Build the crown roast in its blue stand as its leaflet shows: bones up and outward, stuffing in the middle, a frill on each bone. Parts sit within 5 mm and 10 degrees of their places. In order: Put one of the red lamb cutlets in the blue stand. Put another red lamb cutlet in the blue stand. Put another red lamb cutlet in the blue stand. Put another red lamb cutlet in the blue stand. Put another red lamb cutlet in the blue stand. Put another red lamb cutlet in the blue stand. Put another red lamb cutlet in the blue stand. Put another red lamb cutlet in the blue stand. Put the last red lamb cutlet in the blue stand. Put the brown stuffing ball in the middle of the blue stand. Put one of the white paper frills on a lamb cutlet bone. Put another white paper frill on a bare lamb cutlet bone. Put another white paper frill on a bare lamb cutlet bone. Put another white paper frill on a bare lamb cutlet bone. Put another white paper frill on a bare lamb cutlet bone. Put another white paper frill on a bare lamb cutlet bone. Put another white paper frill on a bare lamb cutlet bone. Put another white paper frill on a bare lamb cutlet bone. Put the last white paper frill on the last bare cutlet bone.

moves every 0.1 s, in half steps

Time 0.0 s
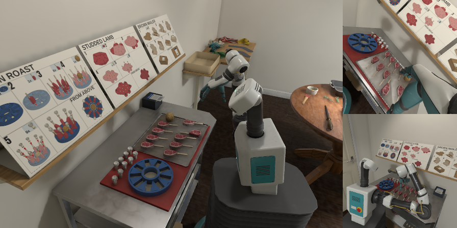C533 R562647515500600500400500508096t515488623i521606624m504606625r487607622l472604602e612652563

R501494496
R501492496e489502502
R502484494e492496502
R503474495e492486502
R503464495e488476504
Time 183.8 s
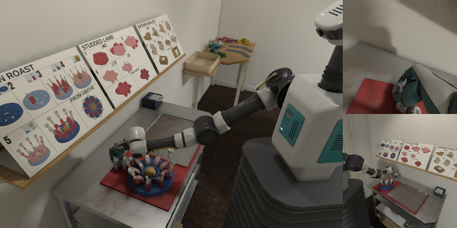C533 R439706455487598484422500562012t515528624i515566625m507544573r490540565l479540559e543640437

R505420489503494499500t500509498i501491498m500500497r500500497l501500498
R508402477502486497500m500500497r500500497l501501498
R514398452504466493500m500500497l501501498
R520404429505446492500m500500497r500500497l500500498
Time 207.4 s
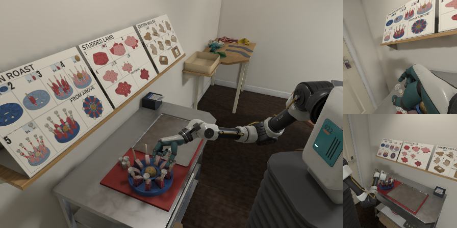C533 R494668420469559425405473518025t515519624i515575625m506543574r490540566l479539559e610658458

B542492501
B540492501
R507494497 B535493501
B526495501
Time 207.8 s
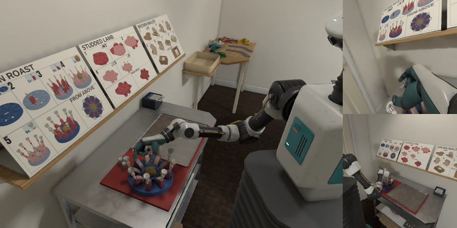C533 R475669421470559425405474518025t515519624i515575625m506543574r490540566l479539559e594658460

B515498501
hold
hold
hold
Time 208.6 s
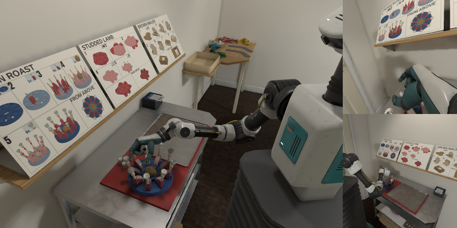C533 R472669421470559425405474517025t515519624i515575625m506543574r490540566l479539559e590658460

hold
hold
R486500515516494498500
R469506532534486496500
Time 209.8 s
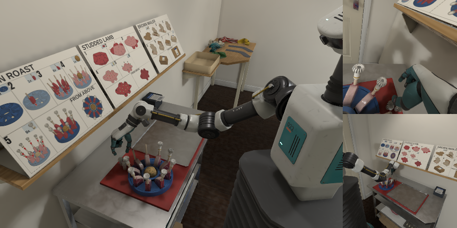C533 R448684450498599484413490452025t515519624i515575625m506543574r490540566l479539559e546643451

R504592531534474499500
R510584514520486499500
R508554503
R506522499
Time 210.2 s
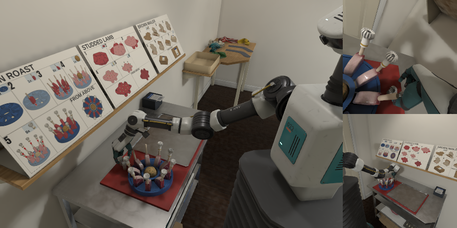C533 R449700455501600499420500440025t515519624i515575625m506543574r490540566l479539559e541640446

hold
R502496497502500501500
hold
hold
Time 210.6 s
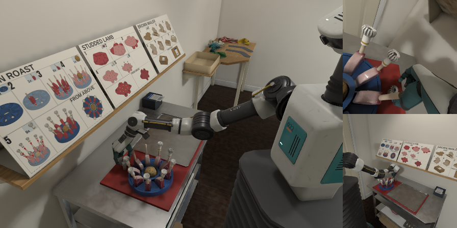C533 R449701455500600500420500440025t515519624i515575625m506543574r490540566l479539559e541640445

hold
hold
R506494499
hold
hold
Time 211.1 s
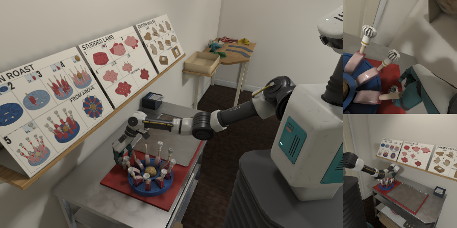C533 R449701455500600500420500440025t515519624i515575625m506543574r490540566l479539559e541640446

hold
R503510499t500505500i500495500
R503522499
R504524498i500495500
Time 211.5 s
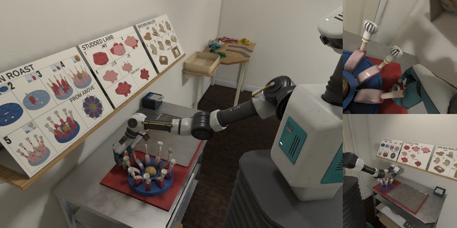C533 R449705455500600500420500440019t515523624i515571625m506543574r490540566l479539559e540639445

R504514498t500504500i499495500
R504504498i499495500
Rt500503500i500495500
Rt500504500i500494500
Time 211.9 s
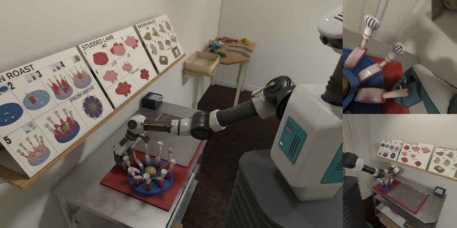C533 R449706455500600500420500440014t515526624i515566626m506543574r490540566l479539559e540639444

Rt500504500i501494500
Rt500502500i500496499
R503494499t501506498i501493497m500500498r500500498l500500498
R504476498t501510498i501491497m500500497r500500497l501500497
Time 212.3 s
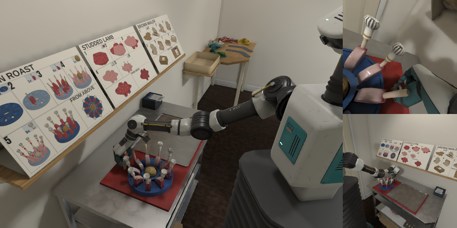C533 R449706455500600500420500440012t515526625i515564625m506543574r490540566l479539559e540639444

R503452499t501510497
R508428503499502502500t501511498i501491498m500500497r500500497l501501497
R513412509497502501500m500500497r500500497
R534406525491500499500m500500497l500500498
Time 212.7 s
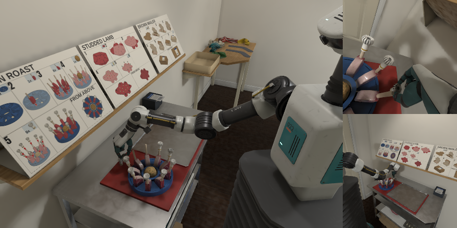C533 R451691456499600499419499441011t515527624i515564626m506544570r490540561l479540555e544642449

R551408538485500497500m500500497r500500497l500500498
R571414549482500495500
R578418546480500494500m500500497r500501497l500501498
R579430540480498494500
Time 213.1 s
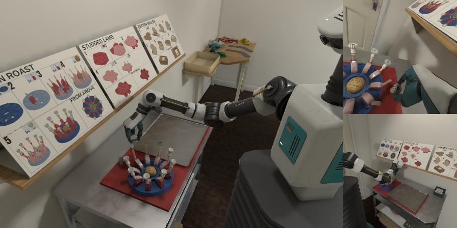C533 R465675465502599487419494441011t515528625i515564626m506544566r491541558l479540553e557640467

R575442532481498492500m500500497l500501498
R556476517486500493500m500500497r499501498l500501499
R533506505
R516514498495500497500m500501499r499501499
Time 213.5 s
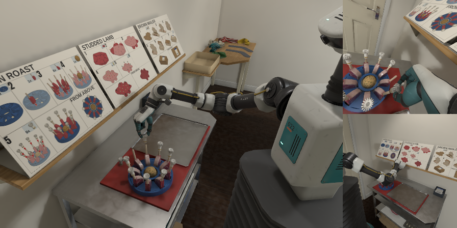C533 R475672468505598479419492442011t515528625i515564626m506544563r490542556l478541551e568633480

hold
R501498498
hold
hold
hold
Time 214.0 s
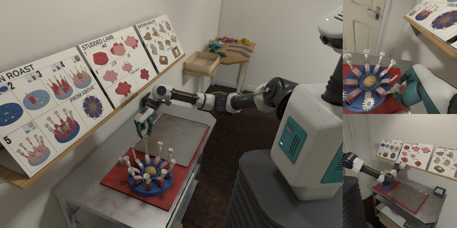C533 R475672468506597479419492441012t515528625i515564626m506545563r490542556l478541551e568634480

R501500498
R499506497499500497500
R501514496
R502520494
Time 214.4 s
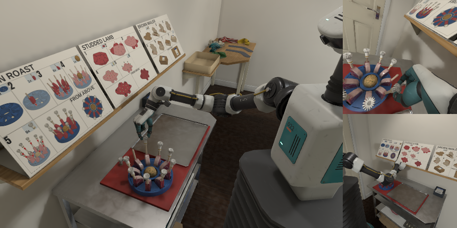C533 R475675468508597478419493441012t515528625i515564626m506545563r490542556l478541551e567634479

R503524492
R504524493
R504520493
R504514493
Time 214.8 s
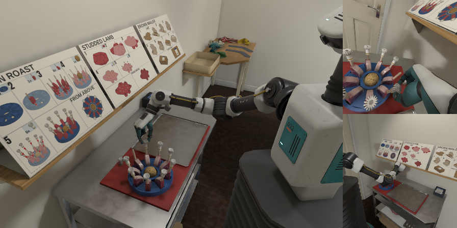C533 R475680467507597478419493441012t515528625i515564626m506545563r490542556l478541551e568637477

hold
hold
R501496498
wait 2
Rt500505499i501495499
Rt501500500i500499500
Rt500498500i500502500
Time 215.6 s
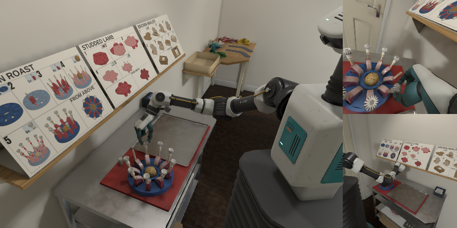C533 R475680467507597478419493442013t515527625i515565626m506545563r490542556l478541551e568637477

Rt500496500i500504500
Rt500490500i500511500m500500502r500499502l500499502
Rt500492500m500500504r501497503l500499504
Rt500496500i500506500m500500506r500499506l500499503
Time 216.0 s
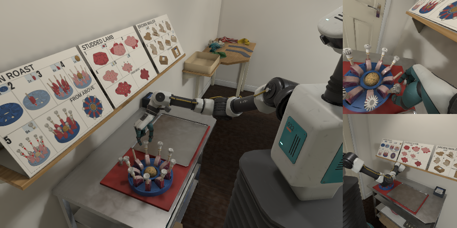C533 R475680467507597478419493442026t515519625i515574626m506545565r490541558l478540553e568637477

Rm500500506r500500504l501499505
Ri500499500m500500506r500499503l501499504
Rm500499505r500500502l501499504
Rm500500502r500500502l500500502
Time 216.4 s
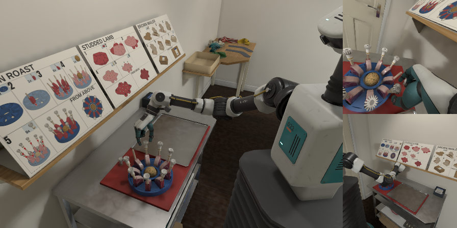C533 R475680467507597478419493442026t515518625i515575626m506544572r490540563l479539558e568637477

R501496498m500500501r500500502
R499484502502500501500m500500501r500500502
R494464506504500501500
R475464502514500507500
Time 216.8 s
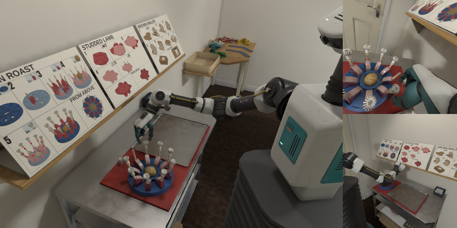C533 R474677468507598479419494442026t515518625i515575626m506544574r490540565l478539559e567636477

R446492491527500517500
R420526479539500525500
R407552470548500529500
R406570468551502531500
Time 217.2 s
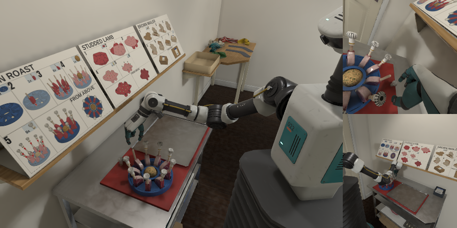C533 R459681466492600503420496440026t515518625i515575626m506544574r490540566l478539559e558644463

R410580465551502531500
R432582472543502526500
R460576481528500516500
R487556491514500507500
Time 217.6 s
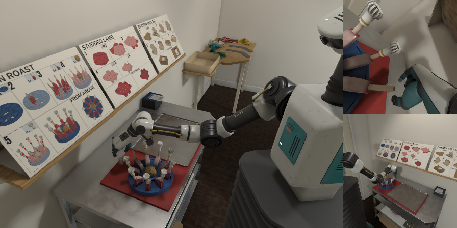C533 R444698462477592531420500441026t515518625i515575626m506544574r490540566l478539559e550649444

R498526496
hold
hold
hold
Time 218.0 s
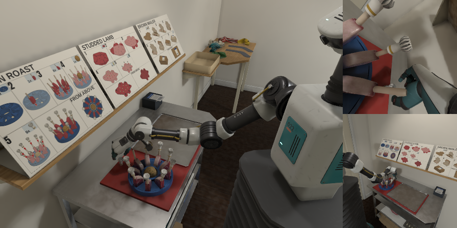C533 R443702462476591533420500441026t515518625i515575626m506544574r490540566l478539559e550649442

R501510498t500506500i500493500
R503522499
R504522498t500506500i500493500
R504514498501500503500t500505500i500493500
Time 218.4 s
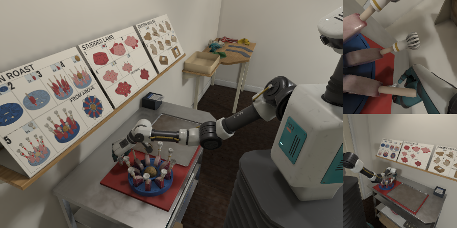C533 R443705462476591533419501441018t515523625i515569626m506544574r490540566l478539559e549649441

R501506498t500505500i500493500
Rt500505500i501492500
Rt500504499i500494498
R504498498t501508498i501491497m500500498r500501498l501500498
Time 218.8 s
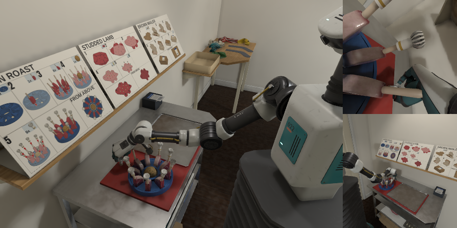C533 R443706462475591533419500441013t515526625i515564627m506544574r490540566l478539559e549649441

Rt501511497i501489496m500500497r500500497
R503494499i502490497r500500497l501500497
R503474499m500500497r500500497
R504448498500498500500m500500497r500500497l500500498
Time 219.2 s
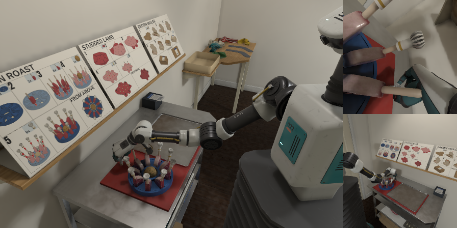C533 R444705462475591533419500441012t515526625i516563626m506544571r490540562l479539556e550650441

R509416497498494499500m500500497r500500497l500500498
R518398495494486494500
R534386491489468491500m500500497r500501497l500501498
R550386485484452485500
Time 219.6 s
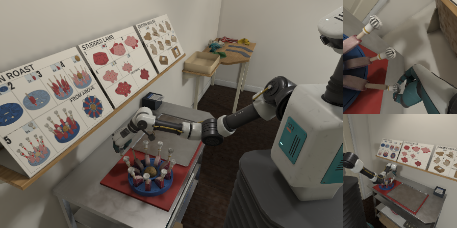C533 R447687461475593527426500432012t515526625i516563626m506544568r490540559l479540554e552649449

R560394484480442482500t502510497m500500497l500501498
R558410485480442482500
R545452486484456487500m500500497r500501499l500501498
R529492488490474493500
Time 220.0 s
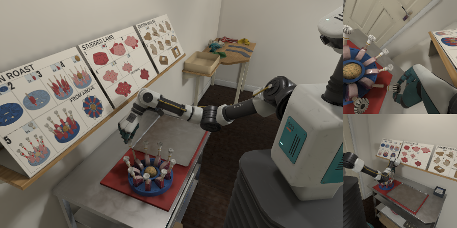C533 R458671457478597508455497411012t515526624i516563626m507544564r490541557l478541552e552641461

R515508491
R508502495497496498500m500501499r499501499
hold
hold
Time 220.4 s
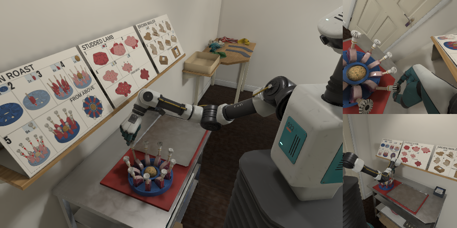C533 R460672456480598504460495408013t516526624i516563626m507545563r490542556l478542551e552640462

hold
R500498500
R498504499
R502512497
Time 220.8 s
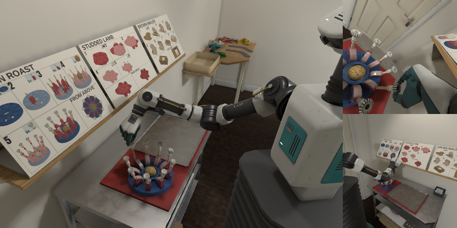C533 R459673456480598504460495408013t516526624i516563626m507545562r490542556l478542551e552640461

R505518496
R508522495
R509524494
R508520495
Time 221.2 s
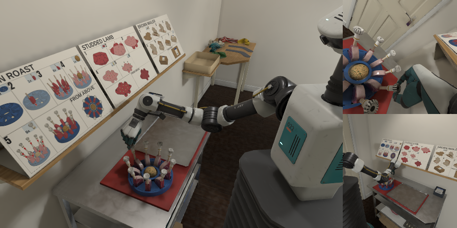C533 R460679456480598504460495408013t516526624i516563626m507545562r490542556l478542551e553642461

R505514496
hold
hold
R504496498
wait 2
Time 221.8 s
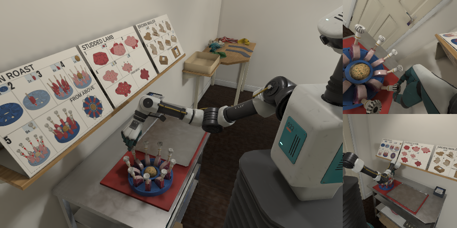C533 R460680456480598504460495408013t516526624i516563626m507545562r490542556l478542551e554643460

Rt500505499i500495499
Rt500501500i500499500
Rt500498500i500502500
Rt500496500i500504500
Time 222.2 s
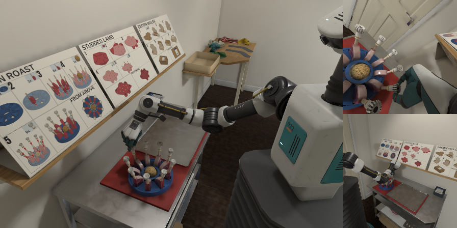C533 R460680456480598504460495408016t515524624i516565626m507545562r490542556l478542551e554643460

Rt500490500i500513499m500500502r500499502l500499501
Rt500479500i500524499m500497504r501497503l501497503
Rt500477500i500526499m500498507r500499506l501498505
Rt500485500i500517500m500499507r500500504
